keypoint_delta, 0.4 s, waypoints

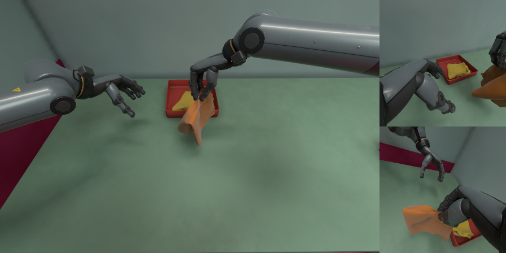R 30 331 410, -14 97 -19, -82 -1 57, 0, tips 16 41 122, 24 55 125, 6 57 125, -13 50 121. L -171 365 424, 61 79 -5, -7 -1 -100, 80, tips 17 2 123, 28 -95 125, 6 -95 125, -17 -95 121. Base. Head 0 49. Camera 537, 0 75 66, 100 0 0

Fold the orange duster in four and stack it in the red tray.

R508497502490498502495499508t503515494i499489496m500495498r500500500 L505499499505497505502497496t500500500i500500500r500500500 B500500500
